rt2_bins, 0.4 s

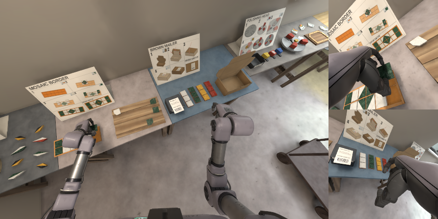R 421 -290 257, 0 0 -100, 98 -17 0, 32, tips 16 14 110, 24 79 111, 5 43 74, -11 40 66, -27 38 60. L 413 474 93, 1 0 -100, -91 -41 -1, 27, tips 15 -17 109, 23 -73 110, 5 -45 63, -12 -43 56, -28 -41 51. Base. Head -2 68. Camera 217 -2 881, 37 -1 -93, -3 -100 0

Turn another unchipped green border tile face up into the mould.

0 128 128 128 128 128 128 169 128 128 128 128 128 128 128 128 128 128 128 128 128 128 128 127 151 80 128 127 136 224 128 128 128 128 128 128 128 128 128 128 128 128 128 128 128 128 128 128 128 128
